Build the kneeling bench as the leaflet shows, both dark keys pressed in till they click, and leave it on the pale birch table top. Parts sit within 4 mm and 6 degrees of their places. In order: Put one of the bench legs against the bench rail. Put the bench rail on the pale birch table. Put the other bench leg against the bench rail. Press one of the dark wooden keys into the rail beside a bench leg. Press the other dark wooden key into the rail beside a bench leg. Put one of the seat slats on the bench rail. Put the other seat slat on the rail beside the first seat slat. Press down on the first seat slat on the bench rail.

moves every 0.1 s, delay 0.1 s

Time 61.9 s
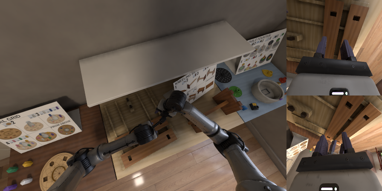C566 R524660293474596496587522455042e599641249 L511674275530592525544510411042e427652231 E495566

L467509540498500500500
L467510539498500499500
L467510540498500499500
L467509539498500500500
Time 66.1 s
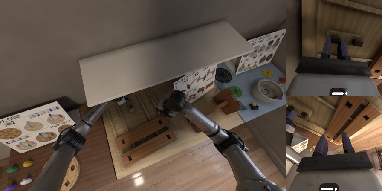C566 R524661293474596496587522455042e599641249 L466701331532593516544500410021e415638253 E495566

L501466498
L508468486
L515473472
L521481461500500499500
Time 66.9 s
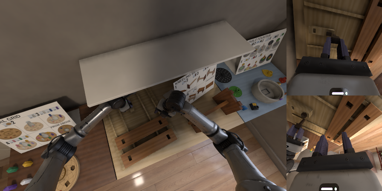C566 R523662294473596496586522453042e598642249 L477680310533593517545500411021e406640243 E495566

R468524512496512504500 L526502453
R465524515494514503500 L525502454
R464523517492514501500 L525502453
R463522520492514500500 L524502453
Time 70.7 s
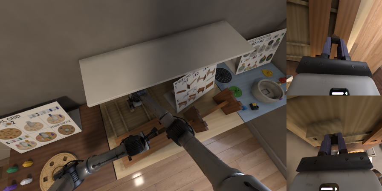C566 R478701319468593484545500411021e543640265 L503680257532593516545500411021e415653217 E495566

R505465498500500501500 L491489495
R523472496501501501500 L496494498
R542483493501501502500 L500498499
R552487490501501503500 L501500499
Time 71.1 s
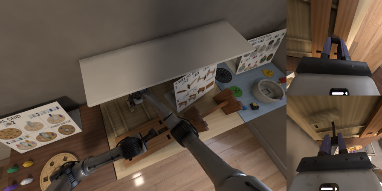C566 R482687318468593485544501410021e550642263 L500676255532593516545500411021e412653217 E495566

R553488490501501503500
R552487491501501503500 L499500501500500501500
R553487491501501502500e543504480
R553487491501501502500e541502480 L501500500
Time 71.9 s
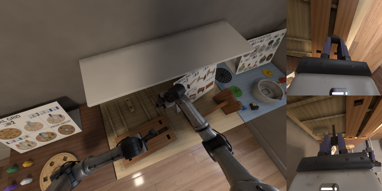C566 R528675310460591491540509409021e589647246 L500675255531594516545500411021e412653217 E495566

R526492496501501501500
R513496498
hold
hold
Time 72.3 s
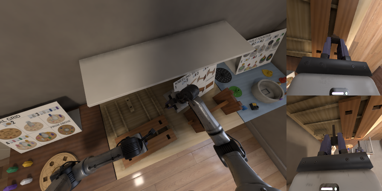C566 R540671308459591493539511408021e599645242 L500675255531594516545500411021e412653217 E495566

hold
B500499500
B502494500
B505485500
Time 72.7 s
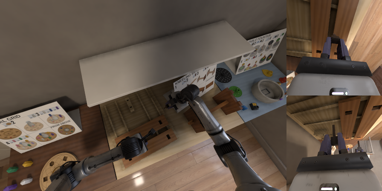C566 R540671308459591493539510408021e599645242 L500676255531594516545500411021e412653217 E495566

B507474500
B510464500
B513456500
B515449500
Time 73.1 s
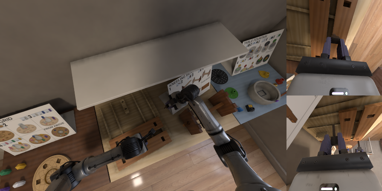C566 R540671308459591493539510408021e596645241 L500675255531594516545500411021e410653216 E495566

B516443499
B517439499
B518438500
B518438500
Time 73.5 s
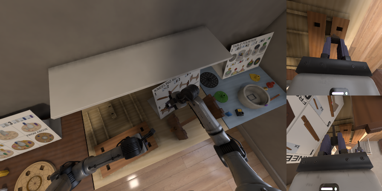C566 R540671308459591493539510408021e595645241 L500675255531594516545500411021e409653216 E495566

B517439500
B516443500
B515449499
B513456499
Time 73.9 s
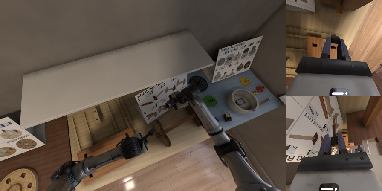C566 R540671308459591493539510408021e596645241 L500676255531594516545500411021e409653216 E495566

B510465500
B507474500
B505484500
hold
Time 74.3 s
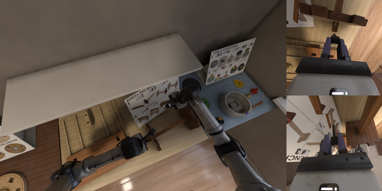C566 R540671308459591493539510408021e598645242 L500676255531594516545500411021e411653217 E495566

hold
hold
hold
hold
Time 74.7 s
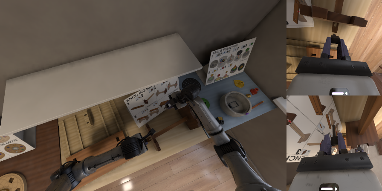C566 R540671308459591493539510408021e599645242 L500676255531594516545500411021e413653217 E495566

hold
hold
R509495496 L507504502500499499500
R520490491499500499500 L514509504
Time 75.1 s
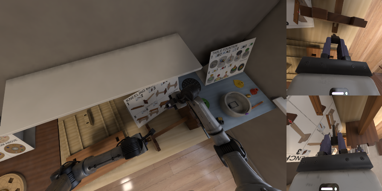C566 R540671308459591493539510408021e599645242 L500676255531594516545500411021e412653217 E495566

R531485487 L517512504500499499500
R537481485498499499500 L513513505
R542480485498498498500 L506509503
R544481487498497497500e541473491
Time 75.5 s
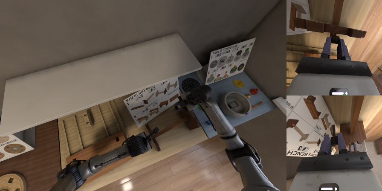C566 R555664302460591491540508409021e609641237 L506681257532593516546500411021e418654217 E495566

R546484490497497496500e541468493 L500500500
R548488494498497496500e533472492
R548500498498496497500e524479490
R546513501498496497500e516485492
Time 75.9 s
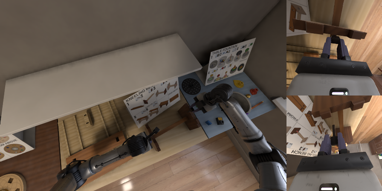C566 R575658299466593487544503410021e625629233 L506681257532593516546500411021e418654217 E495566

R537527505499498497500
R526538506499500498500
R512540503 L499500500
R501535501500501500500
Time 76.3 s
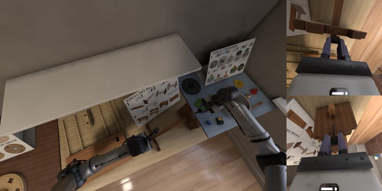C566 R590671300469593483547500411021e629626230 L506681257532593516546500411021e418654217 E495566

R493526498
R490517495
R493509496
hold
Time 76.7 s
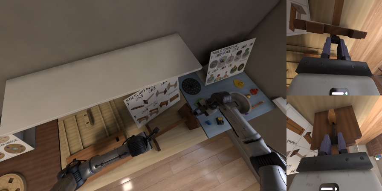C566 R587681299469594483546500411021e626629229 L506681257532593516546500411021e418654217 E495566

hold
hold
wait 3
R499501500 L501501501
R498504500500500501500 L502502502
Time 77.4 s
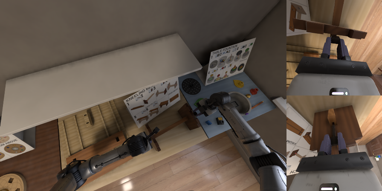C566 R587681299469594484546500411021e626630229 L506681257532593516546500411021e418654217 E495566

R498505501 L503503502
R499505500 L503504501
R500505500 L502505501
R500505500 L501505500
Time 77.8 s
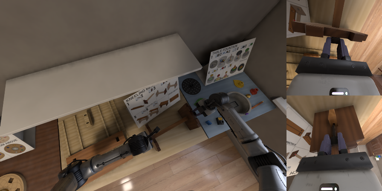C566 R586683299468593484546500411021e625631229 L507683258532593516546500411021e419654218 E495566

R499504500 L500504500
R500504500 L500505500
R500505500 L500505500
L500503500
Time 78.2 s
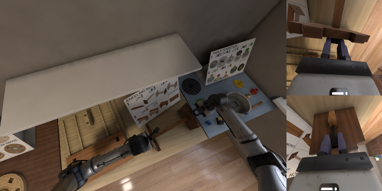C566 R586685299468593483546500411021e624631229 L507685258532593516546500411021e419655217 E495566

R500501500
hold
hold
L500506500500500499500
R500501500 L500512500
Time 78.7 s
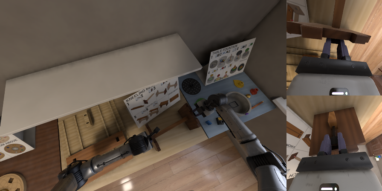C566 R586686299468593484546500411021e624631229 L507686258532593516546500411021e419655217 E495566

R500506500 L500514500
R500512500 L500513500501501500500
R500513500 L500513500
R500513500 L500512500
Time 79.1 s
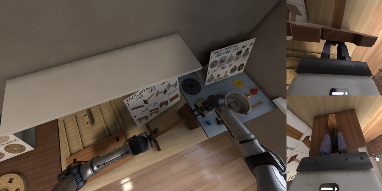C566 R586689299468593483546500411021e623632229 L508691258534593517545500411021e418655216 E495566

R500512500 L500514500
R499512500 L500515500
R499514499 L500515500
R499513499 L500514500
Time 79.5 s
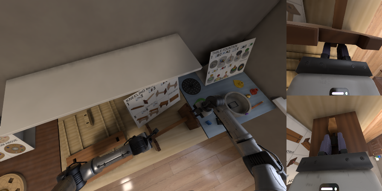C566 R586693299467593483546500411021e622633230 L508694258534592517545500411021e418655215 E495566

R499513499 L501511500
R499512499e493507499
R499509499 L500505500
L500503500
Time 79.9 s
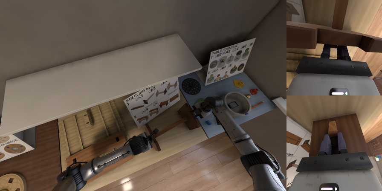C566 R586695299467593483546500411021e620635229 L508695258534592517545500411021e418655215 E495566

R499506499 L500502500
R499503499
hold
hold
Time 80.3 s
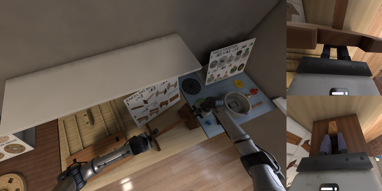C566 R586695299467593483546500411021e620635229 L508695258534593517545500411021e418655215 E495566

R500500500500500500500 L500500500500500500500
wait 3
R500500500500500500524 L500500500500500500540
L500500500500500500540
L500500500500500500540
L500500500500500500540
L500500500500500500540
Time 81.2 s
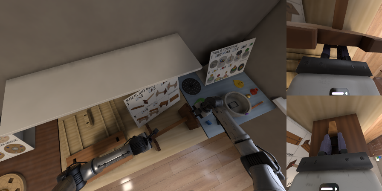C566 R586695299467593483546500411022e620635229 L508695258534592517545500411023e418655215 E495566

L500500500500500500540
L500500500500500500540
L500500500500500500540
L500500500500500500535
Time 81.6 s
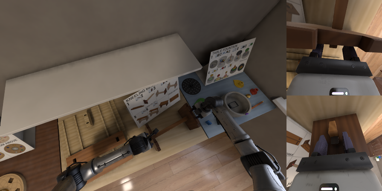C566 R586695299467593483546500411045e620635229 L508695258534592517545500411059e418655215 E495566

hold
hold
hold
hold
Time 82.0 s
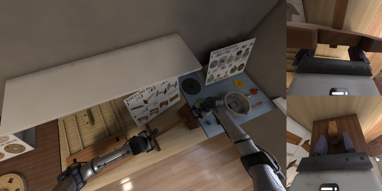C566 R586695299467593483546500411045e620635229 L508695258534592517545500411094e418655215 E495566

R502494501 L496492498499500501500
R505487502 L492482496
R511481506 L482482491
R517479510 L470488484
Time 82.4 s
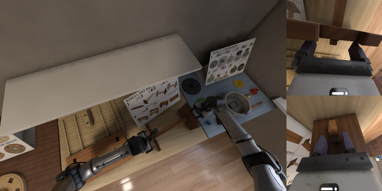C566 R587692300468593483546500411045e621634229 L506691257533593517545500411094e417654215 E495566

R525483515 L459497478500500501500
R532490520501501501500 L454505476
R536494521 L453509475
R533495520500500501500 L453510474
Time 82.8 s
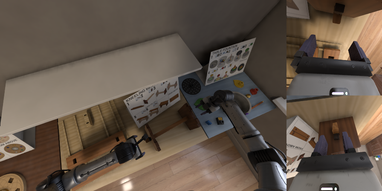C566 R598685306467593484545501411045e625629234 L489689249533593517545500411094e400649206 E495566

R526496516500500501500 L452510474499500501500
R518497511 L452510475
R511499506 L453509474
L453509474500501500500
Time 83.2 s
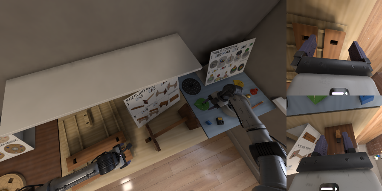C566 R610683313465592484545502411045e625626240 L468693237532593516545500411094e381636195 E495566

L452509474500501501500
L452510474
L454510475
L456508477
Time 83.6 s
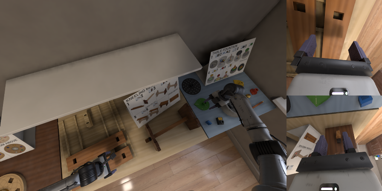C566 R611683314465593484545502411045e625625241 L447697226531594516545500411094e366618188 E495566

L464507481
L474505486
L486503492
L495501497
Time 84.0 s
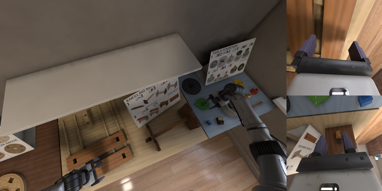C566 R611683314466593484545502411045e625625241 L431700217531594516545500411094e359605186 E495566

hold
hold
hold
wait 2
L504509502499501501500
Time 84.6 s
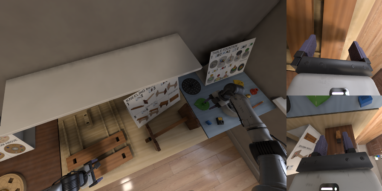C566 R611683314466593484545502411045e625625241 L430701217531594516545500411094e358604185 E495566

L507518503
L509522503
L508523503
L506519503
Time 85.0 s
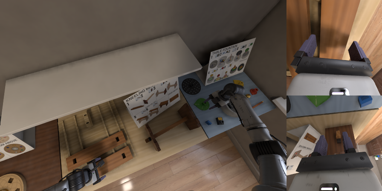C566 R611683314466593484545502411045e625625241 L433708218531594515544500410094e362610186 E495566

L504513502
L502506501
hold
L500500500
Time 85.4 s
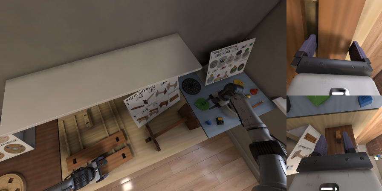C566 R611683314466593484545502411045e625625241 L434713219531594515544500410094e365616186 E495566

hold
L500500500500500500460
L500500500500500500460
L500500500500500500460
hold
L500500500500500500460
L500500500500500500490
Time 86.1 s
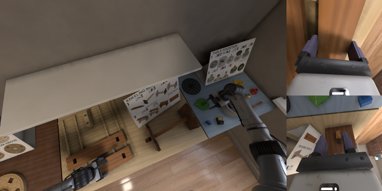C566 R611683314466593484545502411045e625625241 L434713219531594515544500410084e365616186 E495566

L500500500500500500490
L500500500500500500490e497499508
Le496498515
Le496497515
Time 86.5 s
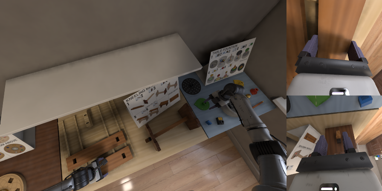C566 R611683314466593484545502411045e625625241 L434713219531594515544500410084e364615187 E495566

Le497497514
L500497500e496496512
L500487500e494491507
L504476502500500499500
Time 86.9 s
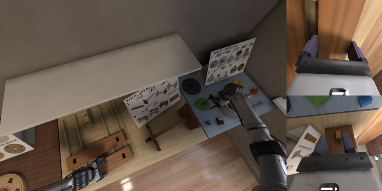C566 R611683314466593484545502411045e625625241 L434712219530594515544500410084e363614193 E495566

L515470506502501495500
L528470511504502491500
L539471515504502489500
L545472518505502488500
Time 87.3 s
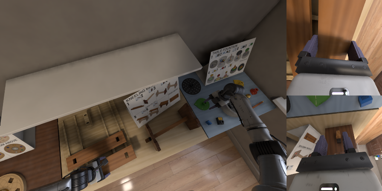C566 R611683314466593484545502411045e625625241 L443700222539590517542499409084e361611194 E495566

L547473518505502490500
L547474517504502492500
L547475517504501494500
L547476518504501496500
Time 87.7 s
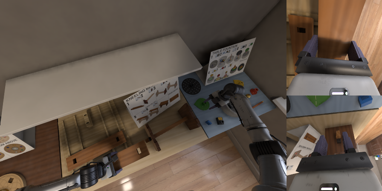C566 R611683314466593484545502411045e625625241 L464688230551583522540499408084e366619197 E495566

L547478518e529534518
L546479520502500499500e536535522
L546481521502499501500e542536523
L546482521502499503500e548536525
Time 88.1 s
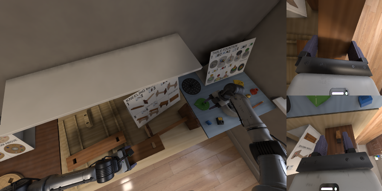C566 R611683314466593484545502411045e625625240 L484679238553581524539502408084e379634204 E495566

L547483521501499504500e554533528
L546484522501498505500e558528529
L546485523501498506500
L546487522500498506500
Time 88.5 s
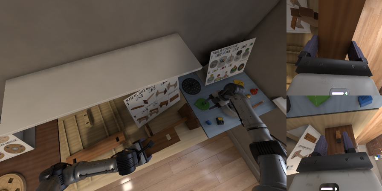C566 R611683314466593484545502411045e625625240 L505672247545585527541507409084e402648217 E495566

L547488522500498506500
L547489522500498506500
L548491522499498506500e559497531
L548493521499498506500e557491532
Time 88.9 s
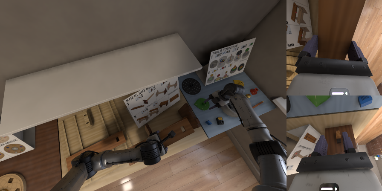C566 R611683314466593484545502411045e625625241 L526668257536589527543510410084e430654229 E495566

L548495520500498505500e555489525
L547498519500498505500
L544501516499499504500
L536506512499499503500e536486514
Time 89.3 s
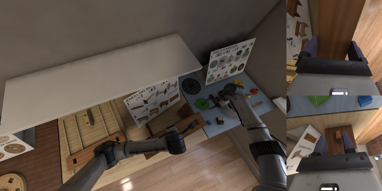C566 R611683314466593484545502411045e625625241 L547667266526593527545513412084e455649240 E495566

L519513506e515489514
L504516502e500496506
L497510500e497501501
L498503499
